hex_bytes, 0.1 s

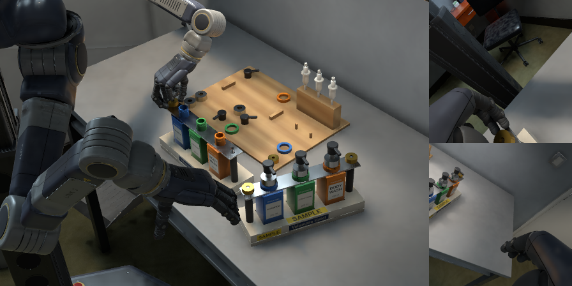R -90 776 763, 0 100 0, 92 0 38, 96, tips 15 -12 123, 21 106 124, 4 106 125, -13 107 122, -28 104 102. L -184 1015 1445, 0 100 0, 94 0 35, 29, tips 17 -25 124, 24 -69 125, 6 -69 125, -10 -40 63, -21 -40 56. Base. Camera 1160, -5 63 78, 100 7 0

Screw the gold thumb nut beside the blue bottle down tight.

8048017FE8008008000008008008008008008008008008008008008008008008008028007FC8008025B7B0E7F180C8008008008008008008008008008127FE80080D800800800
